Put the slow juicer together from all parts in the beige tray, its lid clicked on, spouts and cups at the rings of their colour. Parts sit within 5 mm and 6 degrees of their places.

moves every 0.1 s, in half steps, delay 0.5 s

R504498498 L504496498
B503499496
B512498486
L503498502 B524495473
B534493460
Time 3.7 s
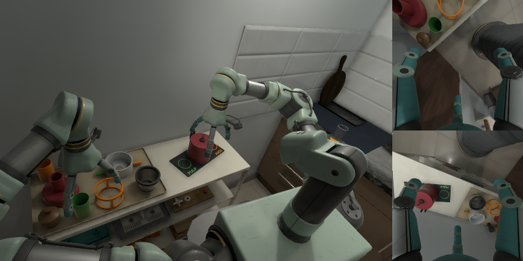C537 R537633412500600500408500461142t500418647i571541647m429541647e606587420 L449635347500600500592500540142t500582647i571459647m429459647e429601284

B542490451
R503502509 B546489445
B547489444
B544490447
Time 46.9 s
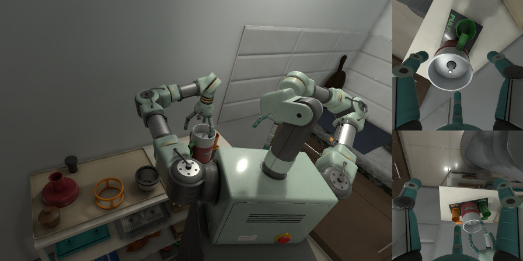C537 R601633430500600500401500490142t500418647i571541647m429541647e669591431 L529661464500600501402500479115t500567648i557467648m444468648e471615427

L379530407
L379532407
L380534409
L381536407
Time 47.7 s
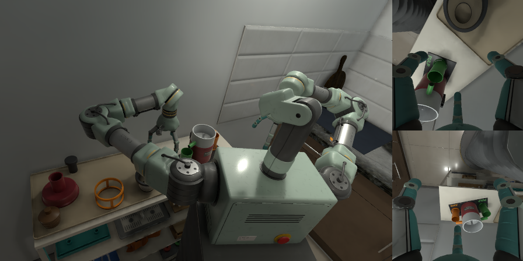C537 R601633430500600500400500490142t500418647i571541647m429541647e669591431 L491669436500600501402500480124t500570647i561465647m439465647e436621393

L396538394
L399538391
L406540389
L415540392
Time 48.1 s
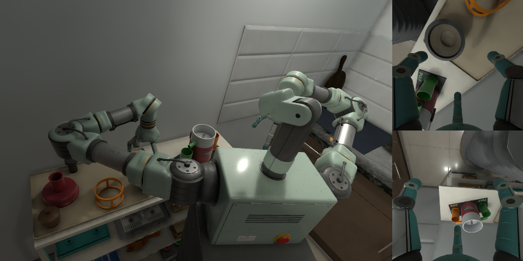C537 R601633430500600500401500490142t500418647i571541647m429541647e669591431 L473675421500600500402501480124t500570647i561465647m439465647e426622369

L434536407
L450532427
L471520454
L486510477
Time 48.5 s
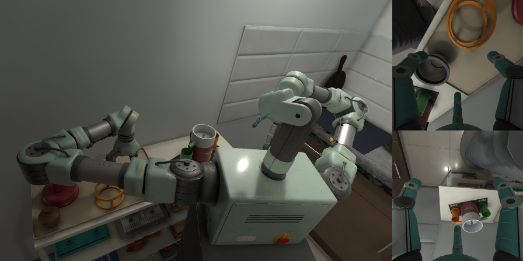C537 R601632430500600500401500490142t500418647i571541647m429541647e669591431 L456681405500600500402500480124t500570647i561465647m439465647e423619343

hold
hold
hold
hold
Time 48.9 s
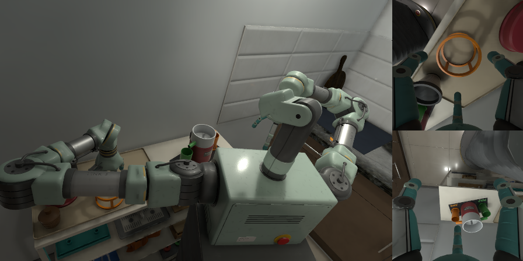C537 R601632430500600500401500490142t500418647i571541647m429541647e669591431 L448687393500600500402500480124t500570647i561465647m439465647e425615329

hold
hold
L506496500
hold
hold
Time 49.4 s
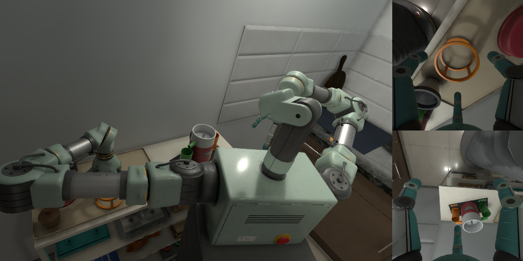C537 R601633430500600500400500490142t500418647i571541647m429541647e669591431 L446688392500600500402500479124t500570647i561465647m439465647e425614326

hold
hold
L503514497
L504530498t500494500i496502500m503502500
L504544498t500493500i495503500
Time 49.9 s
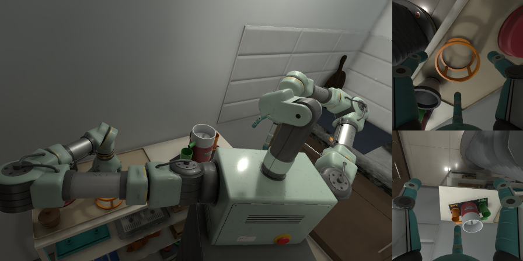C537 R601633430500600500401500490142t500418647i571541647m429541647e669591431 L447688392500600500402500479124t500570647i561465647m439465647e425614326

L503546500m504502500
L501534499t500498500i495503500m504502500
Li495503500m504502500
Lt500499500i495503500m504502500
Lt500498500i495503500m504502500
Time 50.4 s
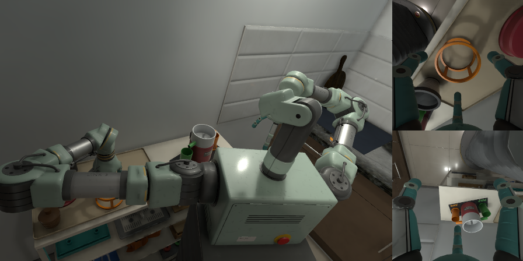C537 R601633430500600500400500490142t500418647i571541647m429541647e669591431 L447690392500600500402500479120t500567647i559466646m441466647e425614327

Lt500497500i500500501m504502500
Lt500502500m504502500
Lt500499500i498501500m501501500
Lt500495500i491505500m506504500
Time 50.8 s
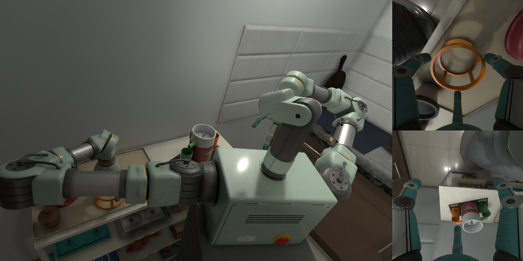C537 R601633430500600500400500490142t500418647i571541647m429541647e669591431 L447696392500600500402500479111t500564647i554469646m444468647e425615328

Lt500489500i485509499m512507500
Lt500487501i483510500m516509500
hold
Li484509500
L501492499t500489500
L503472500
L504446501
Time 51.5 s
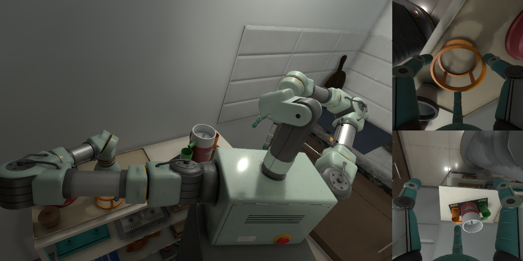C537 R601633430500600500400500490142t500418647i571541647m429541647e669591431 L447696392500600500402500479104t500562647i551471647m449471647e425615328

L512412511
L521388522500502500500
L536378538500504500500
L549380556
L562392571500504500500
L574404582500504500500
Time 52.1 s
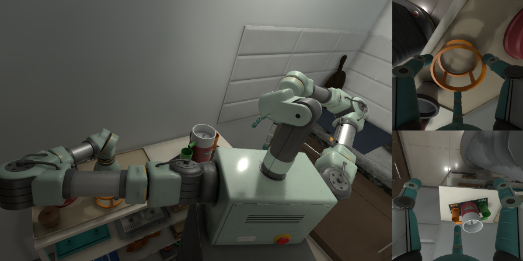C537 R601633430500600500400500490142t500418647i571541647m429541647e669591431 L447693392500600500402500479104t500562647i551471647m449471647e425614328

L584416588500504500500
Re500500500 L593428591500504500500e511518671
L599438591500504500500
L604448590500504500500
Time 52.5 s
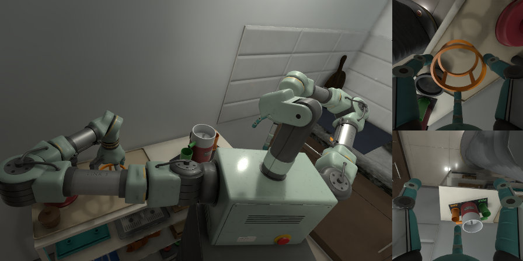C537 R601632430500600500400500490142t500418647i571541647m429541647e669591431 L451676397500600500402500481104t500562647i551471647m449471647e424615332

L607454590500504500500
L611462592500504500500
L613466590500504500500
L617472589500504500500
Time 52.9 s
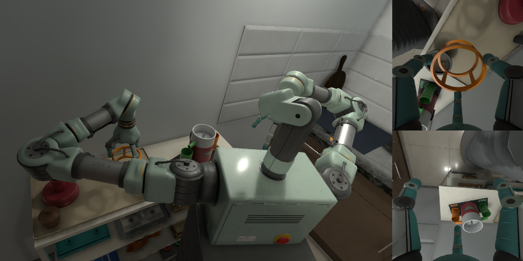C537 R601633430500600500400500490142t500418647i571541647m429541647e669591431 L465661413500600500401500483104t500562647i551471647m449471647e424619361

L618474587500506500500e586476634
L620476586e593468624
L620478586
L618480584503504500500
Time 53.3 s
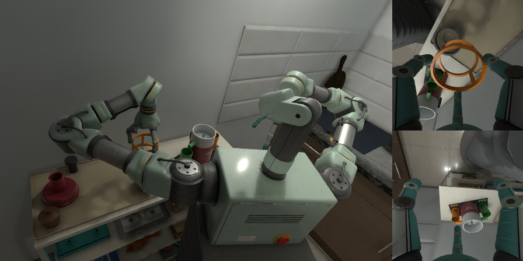C537 R601633430500600500400500490142t500418647i571541647m429541647e669591431 L481655427500600500401500485103t500562647i551471647m449471647e433618387

L620482583503504500500
L620482583503506500500
L620486583
L618488584501504499500
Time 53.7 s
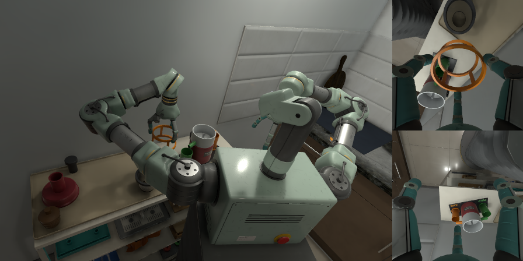C537 R601633430500600500400500490142t500418647i571541647m429541647e669591431 L499651441500600499401500488103t500562647i551471647m449471647e446614407

L615494584501504499500
L608500580
L589510566501504501500
L564518548
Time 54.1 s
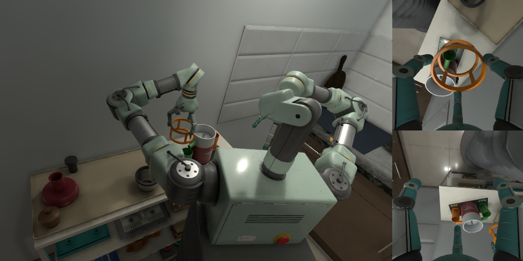C537 R601633430500600500400500490142t500418647i571541647m429541647e669591431 L517648455500600500400500490103t500562647i551471647m449471647e463610421

L538514527m516507500
L516508512501500499500
hold
hold
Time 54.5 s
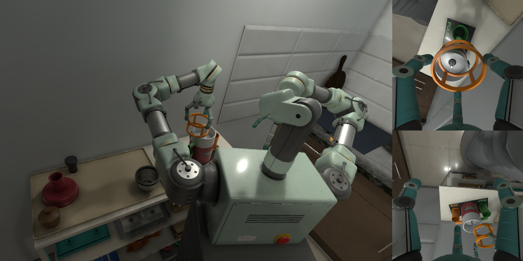C537 R601633430500600500400500490142t500418647i571541647m429541647e669591431 L535648468500600499400500492103t500562647i551471647m449471647e482608431

hold
hold
hold
hold
